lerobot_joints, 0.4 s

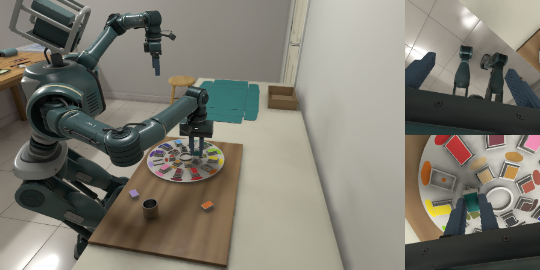R joints 89 54 -81 97 -90 99 -26, 478 -282 64, -1 0 -100, -93 37 0, 20. L joints 134 37 -103 101 -54 98 -117, 391 144 251, 0 0 -100, 0 -100 0, 110. Torso joints 256. Base. Camera 290 -1117 607, 21 85 -48, 97 -24 1
{"right_j1.pos": 88.6, "right_j2.pos": 54.0, "right_j3.pos": -80.7, "right_j4.pos": 96.9, "right_j5.pos": -89.8, "right_j6.pos": 98.6, "right_j7.pos": -25.7, "right_grip.pos": 18, "left_j1.pos": 133.8, "left_j2.pos": 36.9, "left_j3.pos": -102.9, "left_j4.pos": 101.0, "left_j5.pos": -53.5, "left_j6.pos": 97.7, "left_j7.pos": -117.3, "left_grip.pos": 100, "t1.pos": 255.8, "forward.pos": 0.0, "left.pos": 0.0, "turn_left.pos": 0.0}

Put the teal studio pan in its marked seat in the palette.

{"right_j1.pos": 88.2, "right_j2.pos": 41.0, "right_j3.pos": -80.8, "right_j4.pos": 95.5, "right_j5.pos": -90.5, "right_j6.pos": 98.5, "right_j7.pos": -12.1, "right_grip.pos": 15, "left_j1.pos": 133.8, "left_j2.pos": 36.9, "left_j3.pos": -102.9, "left_j4.pos": 101.0, "left_j5.pos": -53.5, "left_j6.pos": 97.7, "left_j7.pos": -117.3, "left_grip.pos": 100, "t1.pos": 255.8, "forward.pos": -0.3, "left.pos": -0.1, "turn_left.pos": 0.0}
